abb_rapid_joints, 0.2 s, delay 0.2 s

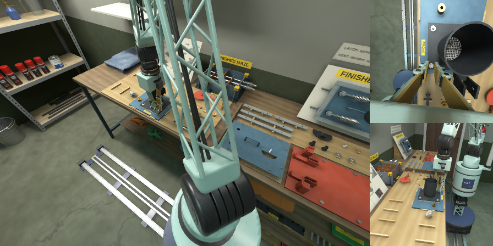R joints 33 31 126 0 23 -28, 533 -327 58, 0 0 -100, -9 -100 0, 19. Torso joints 105. Base. Camera 24 144 678, 37 -56 -74, -83 -55 0
MoveAbsJ [33.0,31.1,125.8,-0.2,23.1,-27.5], vmax, fine, tool0;
g_MoveTo 18.7;
Set_torso [105.2];
Set_base [0.0,0.0,0.0];

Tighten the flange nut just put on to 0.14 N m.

MoveAbsJ [33.0,31.1,125.8,-0.1,23.0,-66.3], vmax, fine, tool0;
g_MoveTo 18.8;
Set_base [-0.1,-0.1,0.0];
